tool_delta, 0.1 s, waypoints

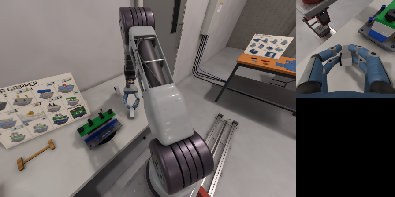R -111 492 476, 7 65 -75, -100 8 -3, 14, tips 18 -16 145, 18 14 144, -18 22 147, -18 -23 147. Base. Camera 564, 0 66 75, 100 0 0

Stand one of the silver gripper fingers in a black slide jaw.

R515501498499474511486t500508497i500489496m500480493r500520493 B500500500
